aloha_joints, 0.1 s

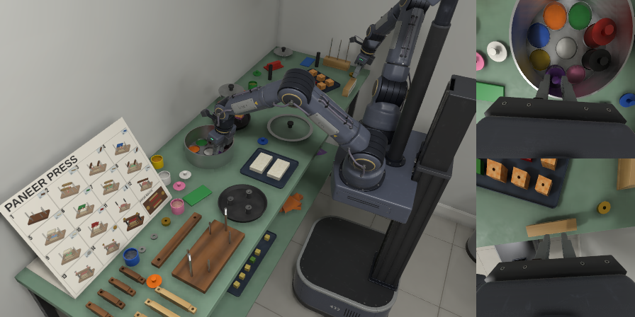R joints 75 7 12 111 0 38 -58, 246 -539 97, 21 -2 -98, -13 -99 0, 22. L joints 5 44 1 82 -25 44 -4, 593 244 63, 20 -5 -98, -24 -97 0, 22. Torso joints 525. Base. Camera 15 1279 1067, 32 -68 -66, -90 -44 1
[0.084, 0.765, 0.020, 1.427, -0.429, 0.763, -0.062, 0.20, 1.317, 0.122, 0.214, 1.941, 0.002, 0.657, -1.021, 0.20, 0.525, 0.000, 0.000, 0.000]

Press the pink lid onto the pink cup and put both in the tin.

[0.075, 0.716, 0.033, 1.400, -0.413, 0.840, -0.080, 0.24, 1.317, 0.121, 0.214, 1.941, 0.002, 0.657, -1.021, 0.20, 0.525, 0.000, 0.000, 0.000]
